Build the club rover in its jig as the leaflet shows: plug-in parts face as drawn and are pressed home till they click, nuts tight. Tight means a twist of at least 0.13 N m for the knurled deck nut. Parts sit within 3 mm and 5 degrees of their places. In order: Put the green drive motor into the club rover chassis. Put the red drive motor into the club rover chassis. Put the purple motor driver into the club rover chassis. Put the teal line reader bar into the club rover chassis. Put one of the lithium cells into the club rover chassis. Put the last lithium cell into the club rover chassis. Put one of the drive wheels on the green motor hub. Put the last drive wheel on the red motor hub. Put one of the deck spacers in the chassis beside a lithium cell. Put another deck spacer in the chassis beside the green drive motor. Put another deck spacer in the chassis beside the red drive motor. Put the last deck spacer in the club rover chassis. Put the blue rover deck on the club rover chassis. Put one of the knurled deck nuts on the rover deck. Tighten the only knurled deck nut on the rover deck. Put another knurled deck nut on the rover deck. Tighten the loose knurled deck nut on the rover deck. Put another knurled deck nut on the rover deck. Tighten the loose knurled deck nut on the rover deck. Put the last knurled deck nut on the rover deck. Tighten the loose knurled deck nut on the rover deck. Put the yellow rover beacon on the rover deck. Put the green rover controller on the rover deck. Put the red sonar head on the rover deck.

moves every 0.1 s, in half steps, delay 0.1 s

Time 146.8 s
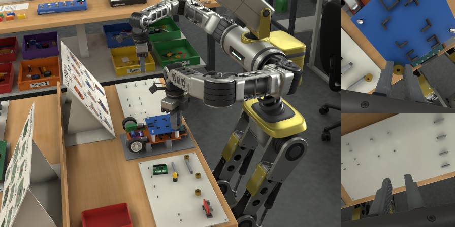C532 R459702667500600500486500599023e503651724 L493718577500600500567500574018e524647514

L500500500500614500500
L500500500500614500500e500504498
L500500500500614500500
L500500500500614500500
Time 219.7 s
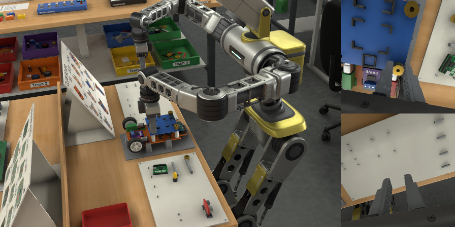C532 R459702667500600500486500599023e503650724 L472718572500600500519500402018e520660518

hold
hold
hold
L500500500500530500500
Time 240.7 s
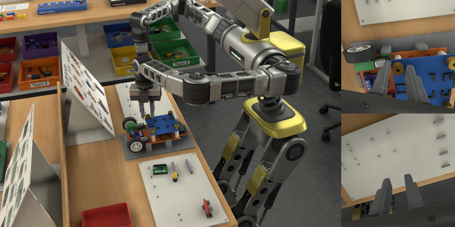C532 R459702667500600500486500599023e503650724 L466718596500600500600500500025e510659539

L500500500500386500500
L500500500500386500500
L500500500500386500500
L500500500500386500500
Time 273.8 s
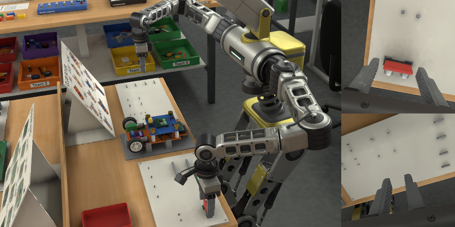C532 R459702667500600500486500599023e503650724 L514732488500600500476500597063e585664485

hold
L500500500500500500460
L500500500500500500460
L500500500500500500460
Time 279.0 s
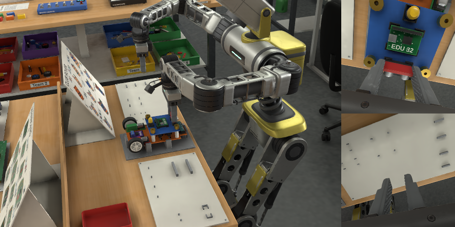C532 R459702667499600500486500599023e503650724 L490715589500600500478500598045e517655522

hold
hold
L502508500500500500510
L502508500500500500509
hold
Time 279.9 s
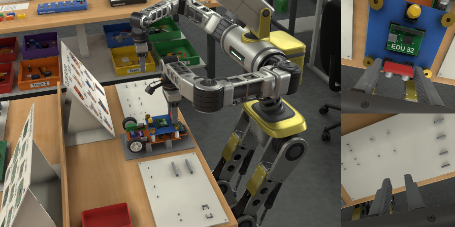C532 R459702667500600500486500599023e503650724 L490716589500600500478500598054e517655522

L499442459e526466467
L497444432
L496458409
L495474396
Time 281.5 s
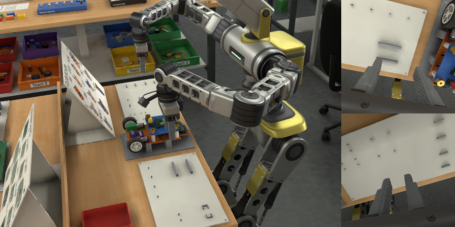C532 R459702667500600500486500599023e503650724 L488702545500600500478500598054e542652497

hold
hold
hold
hold
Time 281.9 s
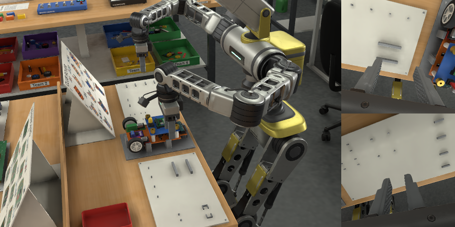C532 R459702667500600500486500599023e503650724 L488702545500600500478500598054e542652497

done
